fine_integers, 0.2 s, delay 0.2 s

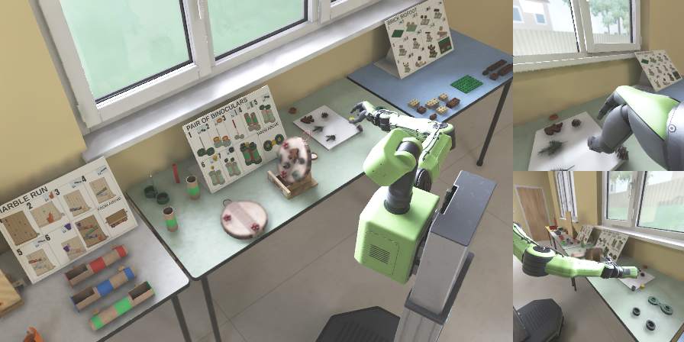R 496 -697 106, 73 8 -68, 35 -90 27, 23, tips 15 20 124, 15 73 125, 6 44 74, -10 41 66. Base. Camera -182 912 1480, 43 -57 -70, -83 -56 -6
49596,-69747,10556,27050,6756,12073,2308,1493,2029,12387,1532,7299,12500,636,4376,7387,-985,4063,6572,0,0,0

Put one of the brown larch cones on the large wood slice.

46676,-72519,7990,27817,3527,13295,2309,1503,2026,12389,1452,7334,12496,634,4400,7437,-987,4062,6581,-2,0,-2
